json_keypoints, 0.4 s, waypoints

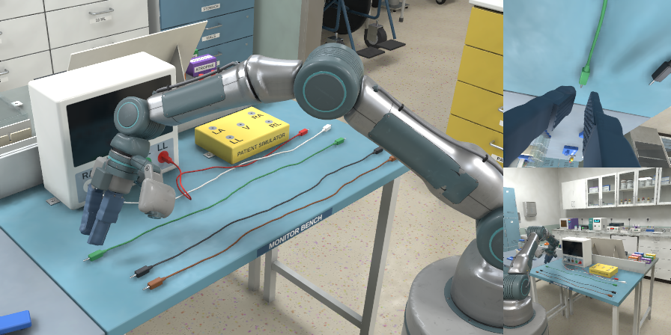R 457 634 55, -20 48 -85, -96 -26 8, 17. Base. Camera -559 832 805, 76 -40 -50, -45 -89 3
{"arm": {"points": [480.5, 575.6, 157.4, 474.3, 638.5, 53.8, 438.9, 628.8, 56.6]}, "base": [0.0, 0.0, 0.000]}

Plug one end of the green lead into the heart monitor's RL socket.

{"arm": {"points": [483.3, 575.4, 117.6, 475.2, 637.7, 13.7, 440.1, 627.3, 16.7]}, "base": [0.1, 0.0, 0.000]}
